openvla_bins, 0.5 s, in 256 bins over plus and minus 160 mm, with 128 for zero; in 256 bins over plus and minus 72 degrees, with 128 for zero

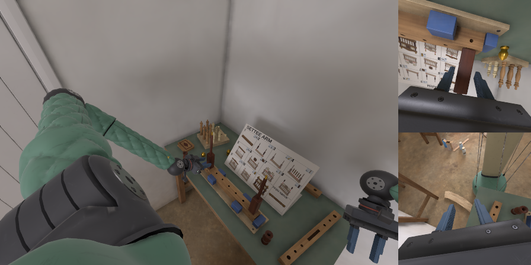R 485 358 489, -28 96 -2, -91 -26 34, 46. L 40 170 943, 74 1 67, -58 -50 64, 46. Base. Camera 833, 0 -79 -62

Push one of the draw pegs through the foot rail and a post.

128 128 128 128 128 128 106 70 94 83 127 119 131 73 128 128 128
